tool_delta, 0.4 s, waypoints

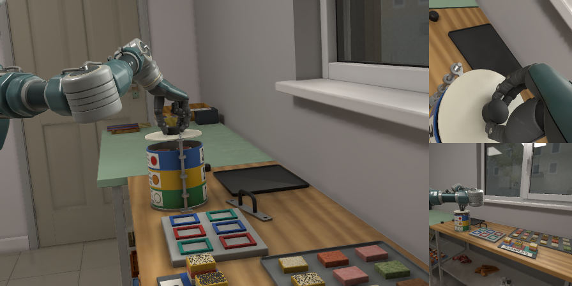R -127 222 1445, 0 100 0, 80 0 60, 29, tips 15 25 124, 24 69 125, 6 68 125, -10 43 56, -22 42 51. Base. Camera 1272, -1 18 98, 100 7 0

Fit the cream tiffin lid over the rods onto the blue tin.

R500502501500500502485t500511498i499493498m500496499r500500500l500500500 B500500500
